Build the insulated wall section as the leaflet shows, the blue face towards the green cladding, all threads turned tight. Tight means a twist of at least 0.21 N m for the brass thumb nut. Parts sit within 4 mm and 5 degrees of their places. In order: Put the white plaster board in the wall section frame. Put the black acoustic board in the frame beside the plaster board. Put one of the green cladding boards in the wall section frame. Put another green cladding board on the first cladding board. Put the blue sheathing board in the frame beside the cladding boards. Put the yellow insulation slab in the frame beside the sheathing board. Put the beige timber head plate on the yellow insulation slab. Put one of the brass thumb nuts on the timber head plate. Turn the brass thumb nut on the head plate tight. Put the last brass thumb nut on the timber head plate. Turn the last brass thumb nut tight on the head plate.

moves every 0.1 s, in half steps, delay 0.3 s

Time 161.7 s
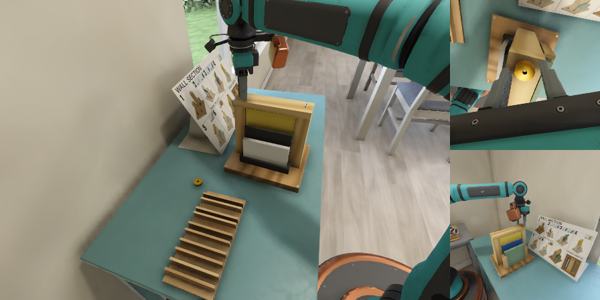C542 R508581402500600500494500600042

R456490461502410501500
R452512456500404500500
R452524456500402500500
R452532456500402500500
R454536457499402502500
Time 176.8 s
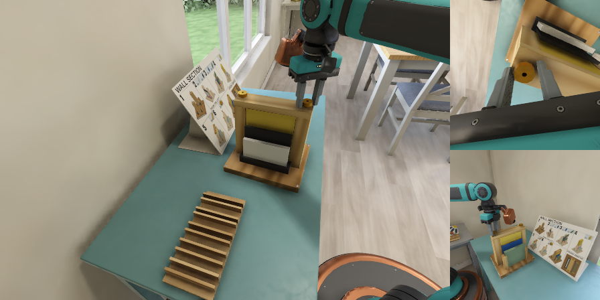C542 R552583382500600500408500462035

R502496497500364500500
R501498498500362500500
R501498498499362502500
R501498498500364500500
R501498498500364500500
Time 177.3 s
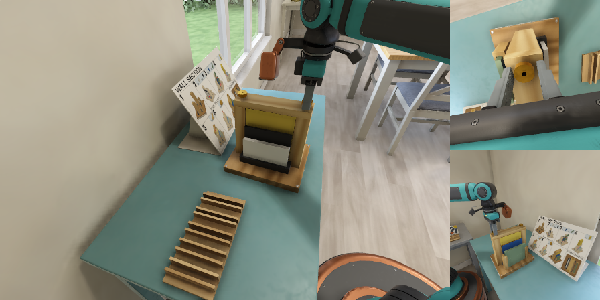C542 R552583382500600500484500401035

R501498498500364500500
R501498498498364499500
R501498498498370499500
R501498498500396500500
R501498498500428500500
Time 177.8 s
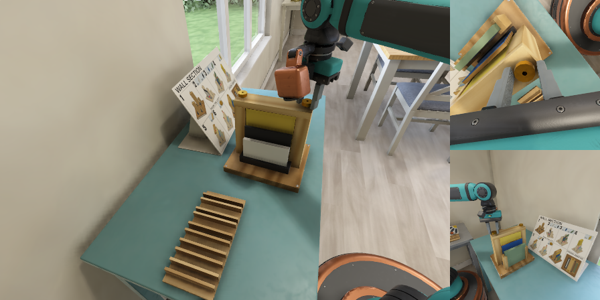C542 R551583382500600500576500435035

R502498497500462500500
R501498498501484498483
hold
hold
R501498498500500500500
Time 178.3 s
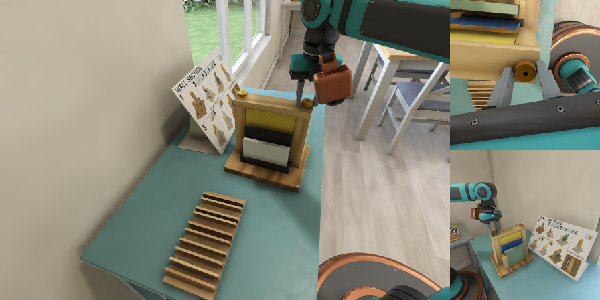C542 R551583382500600499600500491035

hold
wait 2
R501498498500546500500
R501498498500590500500
R501498498500624500500
R501496498500632500500
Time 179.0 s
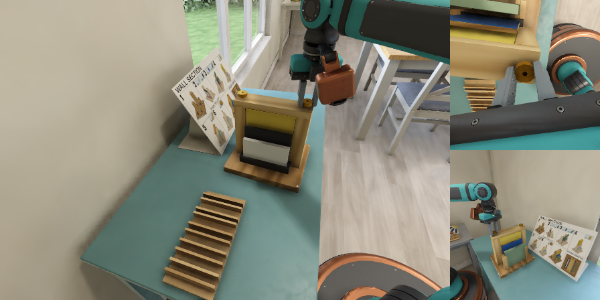C542 R552583382500600500599500487026

R501496498500634500500
R501496498500634500500
R501496498500636500500
R501496498500636500500
R501496498500636500500
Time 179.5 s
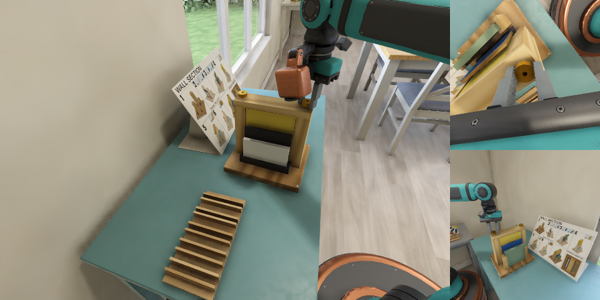C542 R552583382500600500546500411026

R502496497500634500500
R502496497500634500500
R502496497500634500500
R502496497500636500500
R500496496500636500500
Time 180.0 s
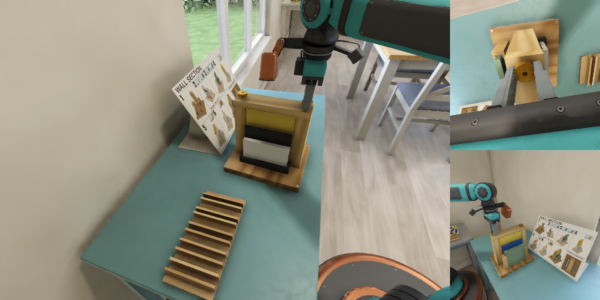C542 R552583383500600500450500414026

R500496496500636500500
R500496496500634500500
R500496496500634500500
R500496496500634500500
R500496496500636500500
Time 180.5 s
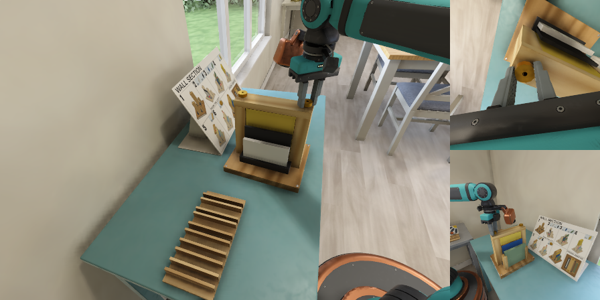C542 R552583383500600500400500497026

R500496496500636500500
R500496496500636500500
R499496497500634500500
R499496497500634500500
R499496497500634500500
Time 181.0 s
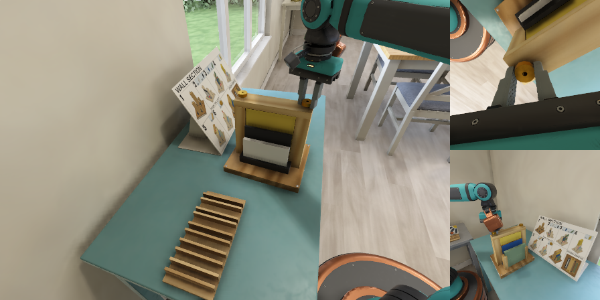C542 R552583383500600500444500583026

R499496497500636500500
R499496497500636500500
R499496497500634500500
R499496497500602500500
R499496497500558500500
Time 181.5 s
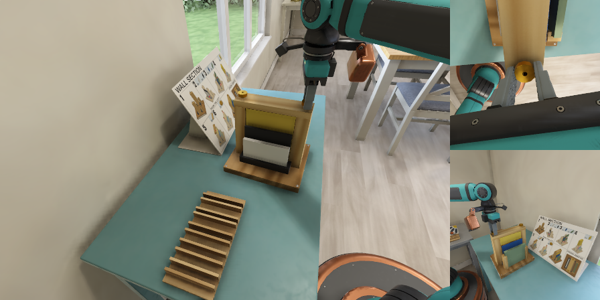C542 R552583382500600500540500592026

R499496497500522500500
hold
hold
hold
R499496497500498500510
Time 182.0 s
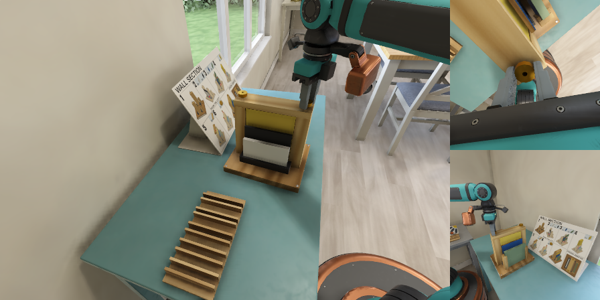C542 R552583382500600500577500564026

R499496497500498500509
hold
hold
R501498498500486500500
R501498498500446500500
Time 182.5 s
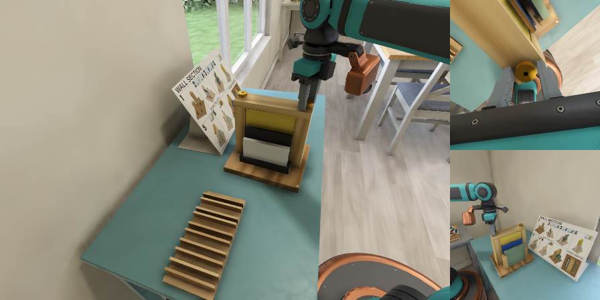C542 R552583382500600500577500564035

R501498498500404500500
R501496498500376500500
R501496498502366501500
R501498498502364501500
R502498497500364500500
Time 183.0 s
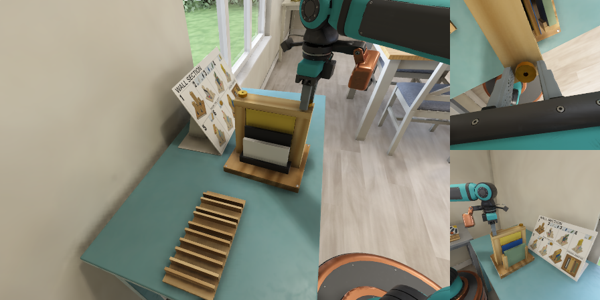C542 R552583382500600500541500591035

R502498497500364500500
R501498498500364500500
R501498498502364501500
R501498498502364501500
R502498497502364501500
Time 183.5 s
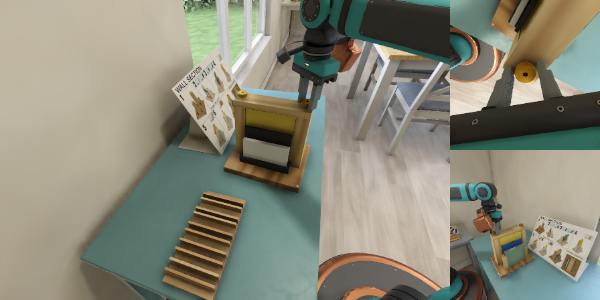C542 R552583382500600500444500583035

R501498498500364500500
R501498498500364500500
R501498498500364500500
R502498497500364500500
R502496497500364500500
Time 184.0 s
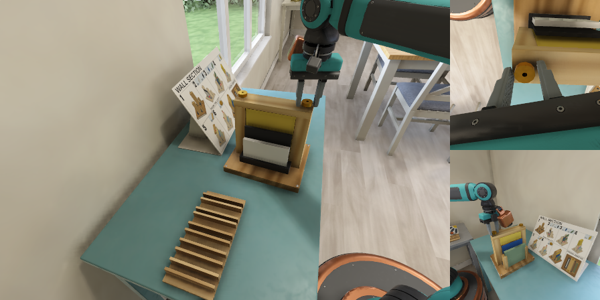C542 R551583382500600500400500496035

R501496498500364500500
R501498498499362502500
R503498499499362502500
R503498499499364502500
R501498498500364500500
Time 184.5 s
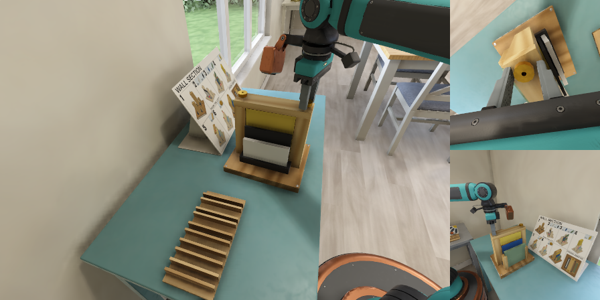C542 R551583382500600500451500413035

R501498498500364500500
R501498498500364500500
R501498498500364500500
R501498498500364500500
R502498497500366500500
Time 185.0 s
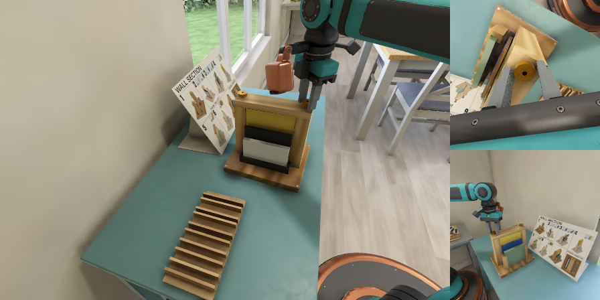C542 R552583382500600500549500413035

R502498497500390500500
R501498498500420500500
R501498498500456500500
R501498498500480500483
hold
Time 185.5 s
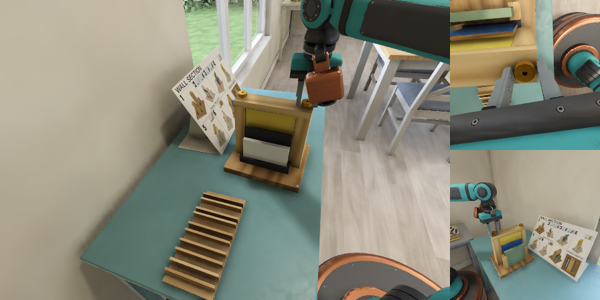C542 R552583382500600500598500483035

hold
hold
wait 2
R501498498500546500500
R501498498500590500500
R501496498500624500500
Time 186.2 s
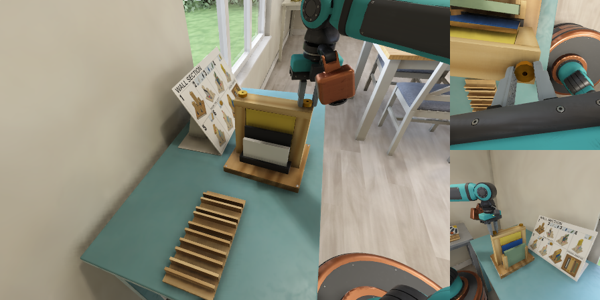C542 R552583382500600500600500491026

R501496498500632500500
R501496498500634500500
R501496498500634500500
R501496498500634500500
R501496498500636500500
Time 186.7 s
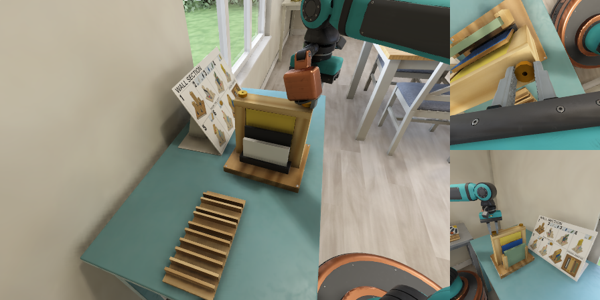C542 R552583382500600500562500422026

R501496498500636500500
R502496497500636500500
R500496496500634500500
R500496496500634500500
R500496496500634500500
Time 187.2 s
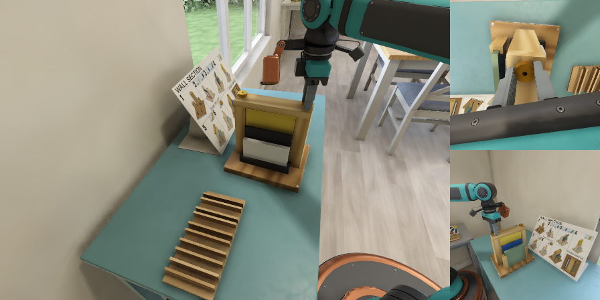C542 R552583383500600500467500406026

R500496496500636500500
R500496496500636500500
R500496496500636500500
R500496496500634500500
R500496496500634500500
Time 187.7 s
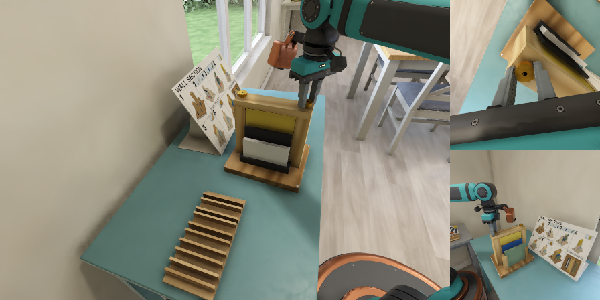C542 R552583383500600500403500477026

R500496496500634500500
R499496497502636501500
R499496497502636501500
R499496497502636501500
R499496497500634500500
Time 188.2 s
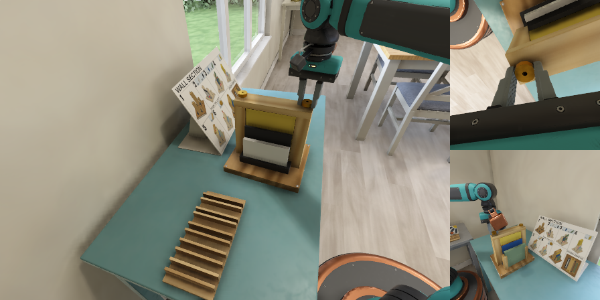C542 R552583383500600500429500570026

R499496497500634500500
R499496497500634500500
R499496497500636500500
R499496497502634501500
R499496497502604501500
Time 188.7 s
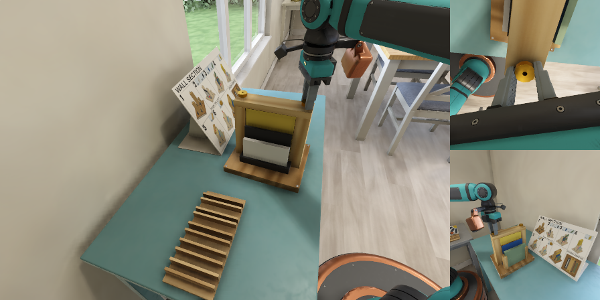C542 R552583382501600500521500598026

R499496497502560501500
hold
hold
hold
R499496497500498500510
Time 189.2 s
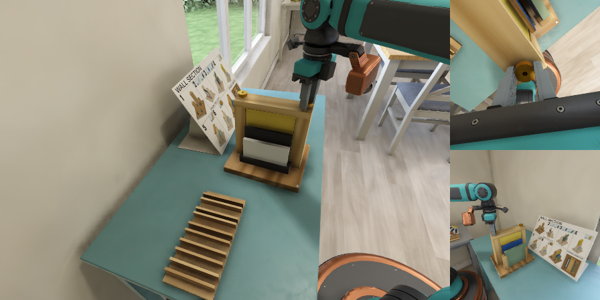C542 R552583382501600500577500564026

R499496497500498500509
hold
hold
hold
R501498498502468501500
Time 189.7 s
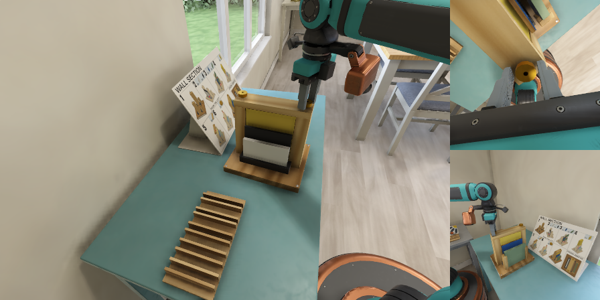C542 R551583382501600500577500564035

R501498498500424500500
R501498498500386500500
R501498498500368500500
R501498498500364500500
R502496497500364500500
R501496498500364500500
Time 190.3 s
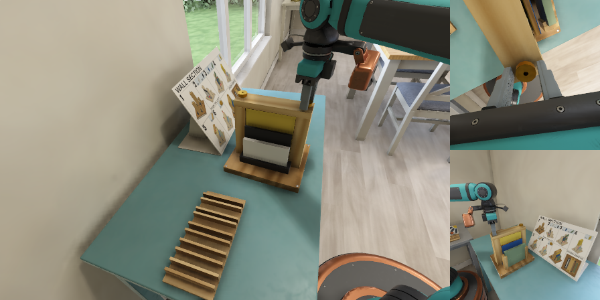C542 R551583382500600500541500591035

R501498498502364501500
R501498498502364501500
R502498497502364501500
R502498497500364500500
R501498498500364500500
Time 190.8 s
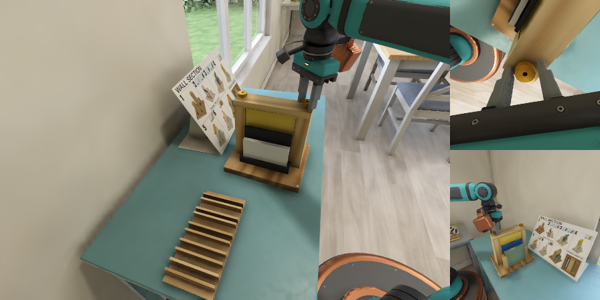C542 R551583382500600500444500583035

R501498498500364500500
R501498498500364500500
R502498497500364500500
R502498497500362500500
R501498498499362502500
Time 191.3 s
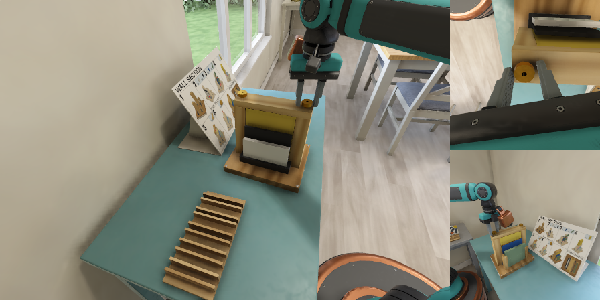C542 R551583382500600500400500496035

R501496498499364502500
R503498499499364502500
R503498499500364500500
R501498498500364500500
R501498498500364500500
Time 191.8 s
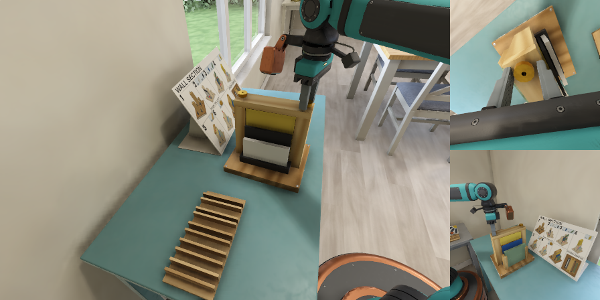C542 R551583382500600500451500413035

R501498498500364500500
R502498497500364500500
R501496498500364500500
R501496498500364500500
R501498498500376500500
